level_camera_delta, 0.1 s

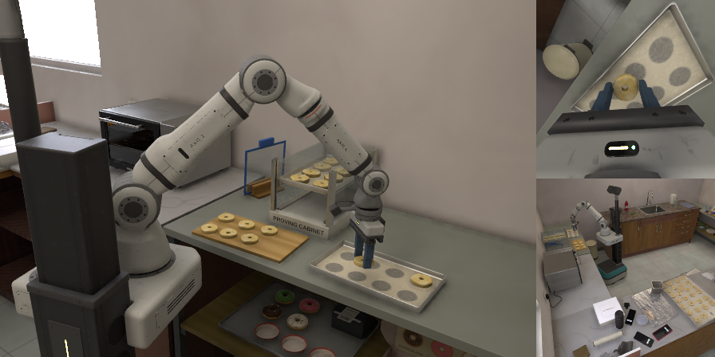R 260 647 1134, -1 100 0, -22 0 98, 47. Base. Camera 719, 1 35 94, 100 -2 0

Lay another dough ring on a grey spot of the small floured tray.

R544500472500502500499 B500500500
